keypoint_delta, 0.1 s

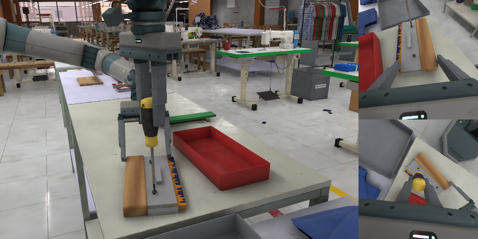R -58 193 604, 0 100 0, -70 0 71, 31. L -96 353 779, 10 64 -76, -99 1 -13, 111. Base. Camera 389, -1 31 95, 100 2 0

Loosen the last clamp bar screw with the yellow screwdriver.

R501499498468500516535500483 L500500500504500500495500499
